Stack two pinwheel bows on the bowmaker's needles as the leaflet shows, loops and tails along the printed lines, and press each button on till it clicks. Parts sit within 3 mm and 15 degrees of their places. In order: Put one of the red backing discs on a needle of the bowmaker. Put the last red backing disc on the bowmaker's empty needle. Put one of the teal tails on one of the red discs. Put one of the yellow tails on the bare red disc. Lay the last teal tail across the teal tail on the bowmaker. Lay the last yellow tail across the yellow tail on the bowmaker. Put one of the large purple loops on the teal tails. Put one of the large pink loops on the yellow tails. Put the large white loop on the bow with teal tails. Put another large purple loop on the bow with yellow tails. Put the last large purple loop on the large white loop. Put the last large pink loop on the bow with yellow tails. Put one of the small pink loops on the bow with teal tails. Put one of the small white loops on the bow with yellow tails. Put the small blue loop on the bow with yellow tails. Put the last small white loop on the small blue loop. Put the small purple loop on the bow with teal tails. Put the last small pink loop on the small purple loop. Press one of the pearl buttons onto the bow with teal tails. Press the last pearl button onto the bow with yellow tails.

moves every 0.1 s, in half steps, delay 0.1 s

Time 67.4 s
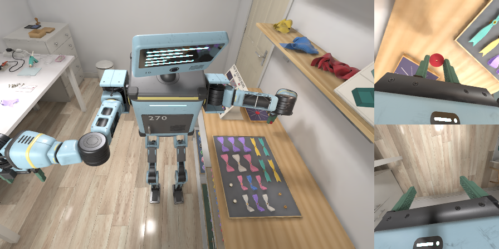C544 R351687349500600500599500512110e427638357 L664716505500600500413500451035e630633442

L484500606
L480500606500498500500
L478498605
L478498601
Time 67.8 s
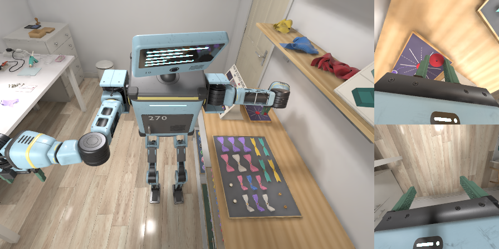C544 R351687349500600500599500512110e427638357 L660716528499600500413500450035e631637461

L478500588501500498500
L480500572
L487500549
L493500529
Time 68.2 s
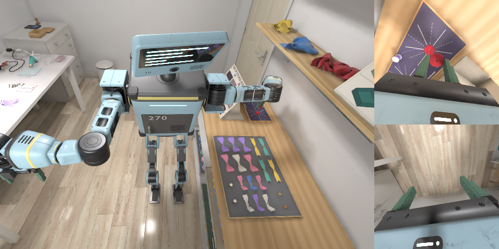C544 R351687349500600500599500512110e427638357 L656716543500600500413500450035e629639473

L497500512
hold
hold
L500500500 B496500500
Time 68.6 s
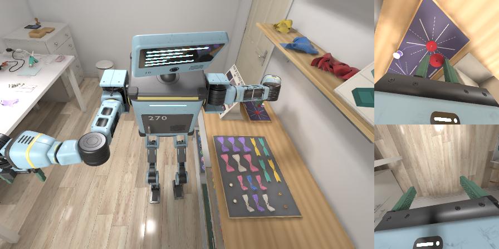C544 R351687349500600500599500512110e427638357 L656716546500600500413500450035e628639476

B487501498
B474502497
L500502506 B460502495
B449502494
